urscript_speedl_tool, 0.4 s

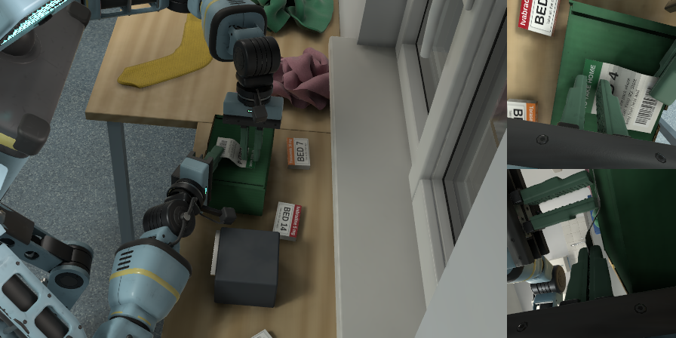R -13 967 974, 37 8 92, -2 100 -7, 0. L 55 974 986, 1 97 -24, -99 4 13, 13. Base. Camera 1070, 4 72 69, 100 -6 0

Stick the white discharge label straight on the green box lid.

speedl(in_tool([0.000, 0.000, 0.000, 0.00, 0.00, 0.00]), a=5) # right
rq_move(255) # right
speedl(in_tool([-0.003, 0.001, 0.014, -0.01, 0.00, 0.00]), a=5) # left
rq_move(226) # left
set_base([0.000, 0.000, 0.000])
